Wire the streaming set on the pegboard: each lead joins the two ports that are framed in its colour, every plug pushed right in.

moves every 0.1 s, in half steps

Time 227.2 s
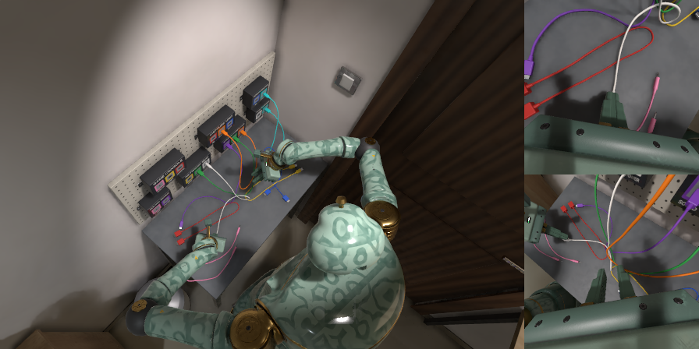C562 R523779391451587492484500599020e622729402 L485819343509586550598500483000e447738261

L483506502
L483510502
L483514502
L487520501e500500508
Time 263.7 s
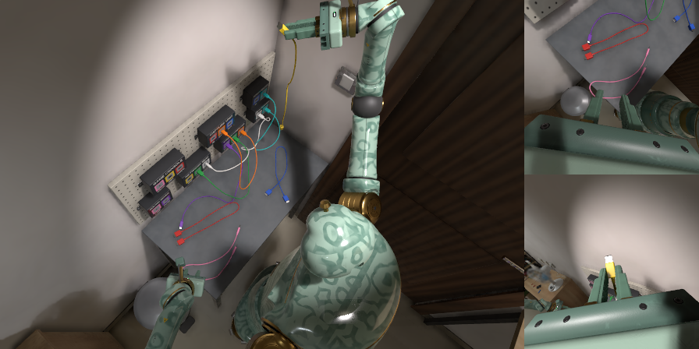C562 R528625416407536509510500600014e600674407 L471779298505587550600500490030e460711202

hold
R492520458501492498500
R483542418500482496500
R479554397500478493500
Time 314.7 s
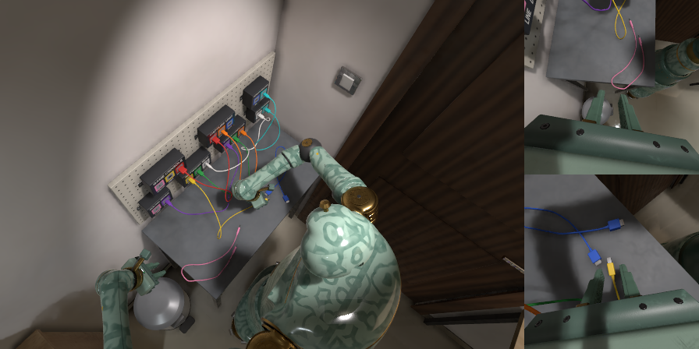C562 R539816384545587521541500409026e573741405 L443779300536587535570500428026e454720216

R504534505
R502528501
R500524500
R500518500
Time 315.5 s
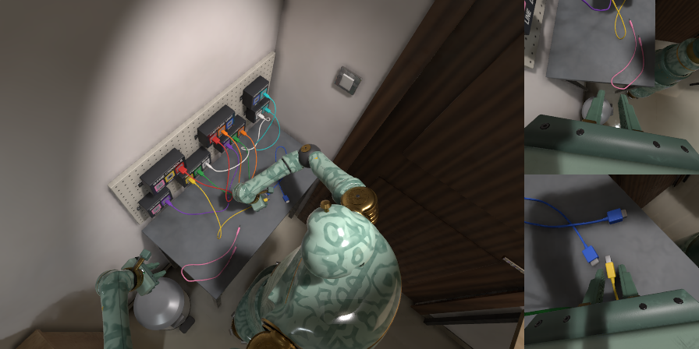C562 R539824385545586522542500409026e573746402 L444779300536587535570500428026e454720216

hold
hold
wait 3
R502504501499500502510
R502502501500500500507
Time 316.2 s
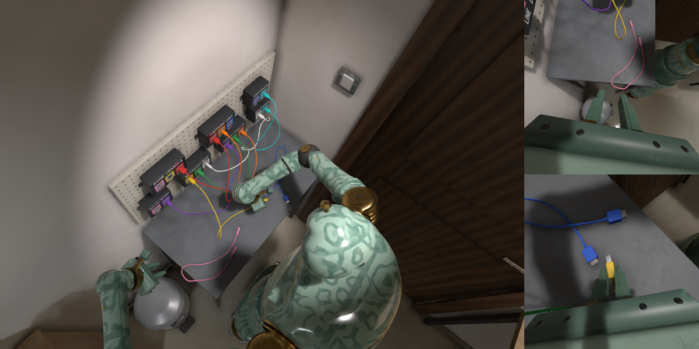C562 R539824384546586521542500409020e573746402 L444779300536587535570500428026e454720216

R500500504506500490500
R499498502511500477500
R497498501514500471500
R498498499513500473500
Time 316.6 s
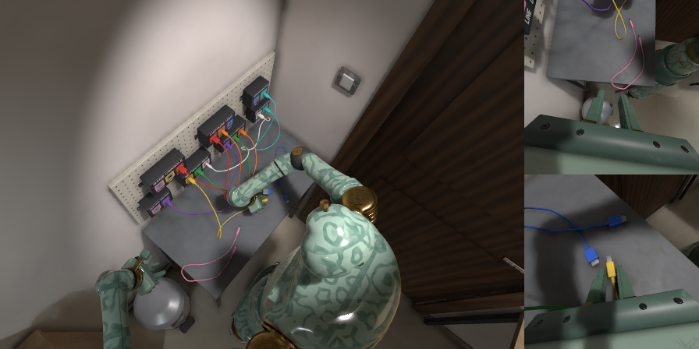C562 R539823385558577527542500409019e564746398 L443779300536587535570500428026e454720216

R498498499512500475500
R498500499511500477500
R498502499
R498506499502498497481
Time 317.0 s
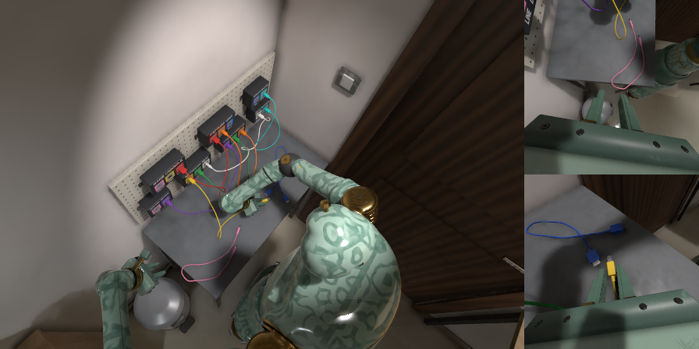C562 R539823385570564533542500409019e555747391 L443779300536587535570500428026e454720216

hold
R500506500499500502500
hold
hold
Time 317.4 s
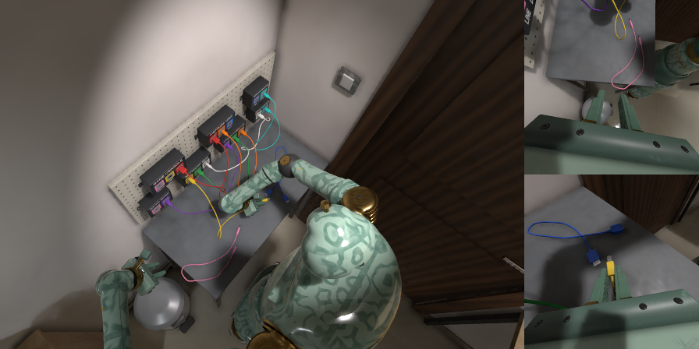C562 R539823385570563533542501409012e554747391 L444779300536587535570500428026e454720216

hold
R501494498495500509500
R501482498490500517500
R502472501488500525500
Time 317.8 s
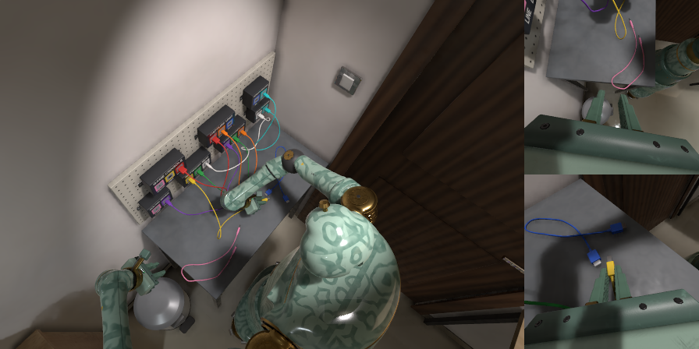C562 R538821385564571530543500410012e557745394 L443779300536587535570500428026e454720216

R503466499487500530500
R503466499484502532500
R502472501485500530500
R502486501492500518500
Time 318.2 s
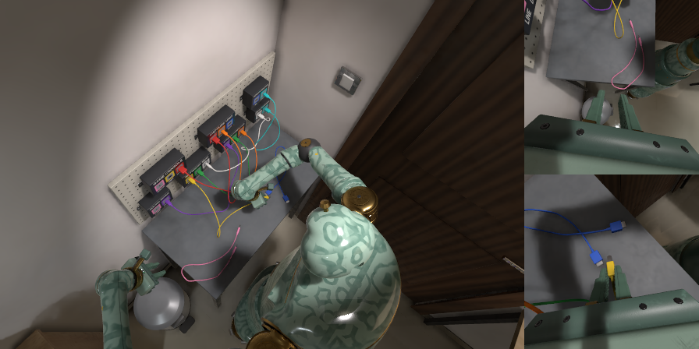C562 R539814385546586522543500410012e571741405 L444779300536587535570500428026e454720216

R502496501
hold
hold
hold
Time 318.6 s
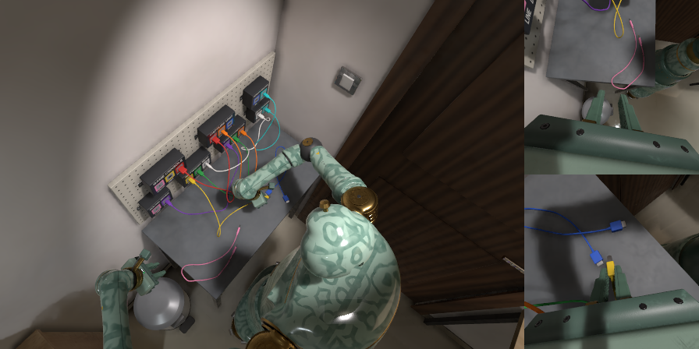C562 R539814385545587521542500409012e573740405 L443779300536587535570500428026e454720216

hold
hold
R503500499
hold
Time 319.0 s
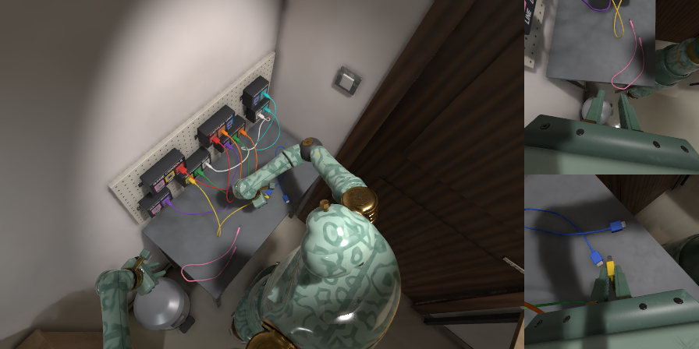C562 R539814385545587521542500409012e573740405 L443779300536587535570500428026e454720216

hold
hold
R526486476
R548470454500504500500
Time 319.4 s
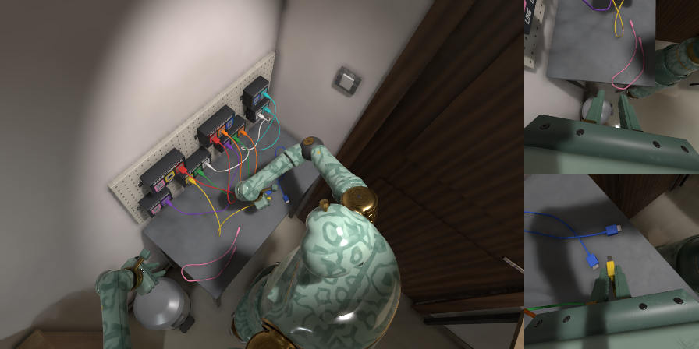C562 R542812381545587521542501409012e574740406 L443779300536587535570500428026e454720216

R545448443500520500500
R531434439499540497500
R515434442499556497500
R504440449498564499500
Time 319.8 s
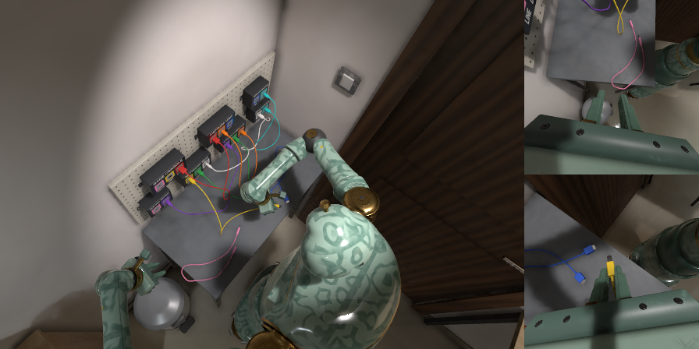C562 R548799369549587506511501401012e574731409 L443779300536587535570500428026e454720216

R498444455498566499500
R492448458498566499500
R484450463500568500500
R481452466500568500500
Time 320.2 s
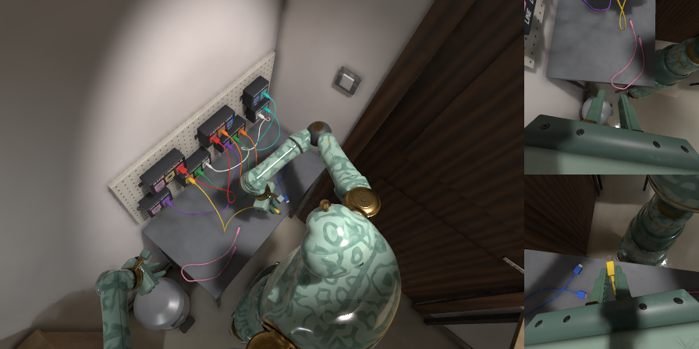C562 R545788360546587481461501408012e576723412 L443779300536587535570500428026e454720216

R479454469498566499500
R476456474498564499500
R471458478500564500500
R470460480500564500500
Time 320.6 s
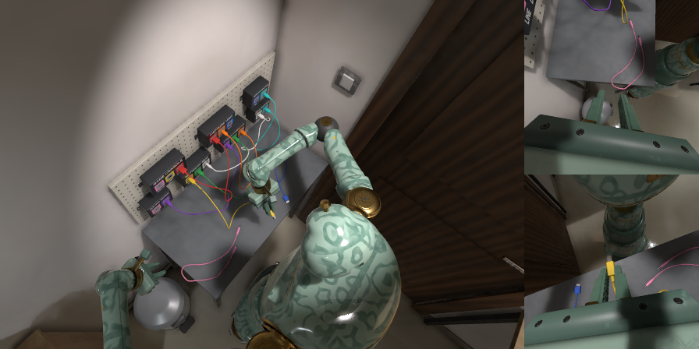C562 R539778355531587462422501438012e582718414 L443779300536587535570500428026e454720216

R468460484499564502500
R466462487499564502500
R463462488500566500500
R462466489498564499500
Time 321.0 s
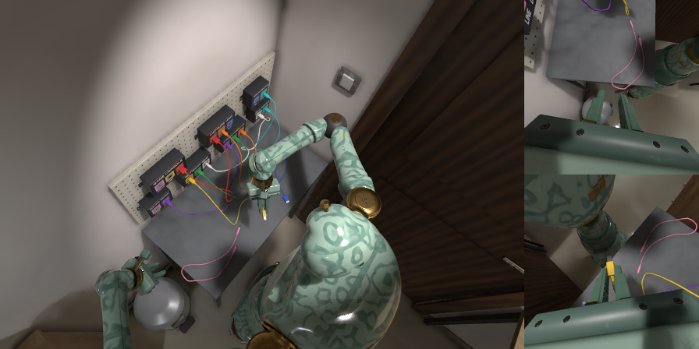C562 R531770352509587451402500483012e588715415 L443779300536587535570500428026e454720216

R461466496499564502500
R460466497499566502500
R459468499500564500500e511474502
R458468501500566500500
